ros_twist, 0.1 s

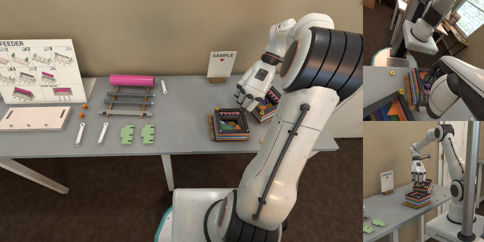R 496 -138 894, 2 0 -100, -80 60 -1, 12, tips 24 43 155, 24 91 157, 9 61 105, -14 57 93, -31 55 84. Base. Head 0 54. Camera 15 156 1473, 58 0 -81, 0 -100 0

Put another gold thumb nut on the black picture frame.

twist: {linear: {x: -0.150, y: -0.151, z: 0.025}, angular: {x: -0.01, y: 0.02, z: 0.91}}
gripper: {position: 0.012}
thumb: {thumb_x: 0.000, thumb_y: 0.000, thumb_z: 0.000}
index: {index_x: 0.000, index_y: 0.000, index_z: 0.000}
middle: {middle_x: 0.000, middle_y: 0.000, middle_z: 0.000}
ring: {ring_x: 0.000, ring_y: 0.000, ring_z: 0.000}
little: {little_x: 0.000, little_y: 0.000, little_z: 0.000}
cmd_vel: {linear: {x: 0.000, y: 0.000}, angular: {z: 0.00}}
head: {pan: 0.00, tilt: 0.00}
